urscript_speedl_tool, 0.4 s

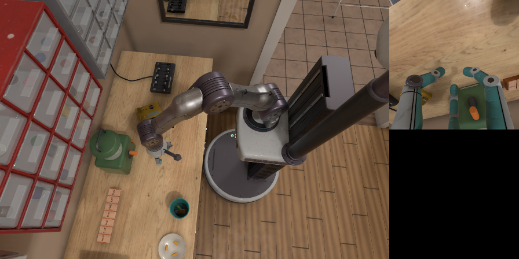R -138 889 254, 0 100 0, -85 0 -53, 36, tips 0 -25 123, 21 12 123, -21 12 123. Camera 996, 0 93 37, 100 0 0

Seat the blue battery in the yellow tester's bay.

speedl(in_tool([-0.192, -0.032, 0.055, 0.01, 0.00, 0.31]), a=5)
rq_move(178)
set_thumb([0.000, 0.000, 0.000])
set_index([0.000, 0.000, 0.000])
set_middle([0.000, 0.000, 0.000])
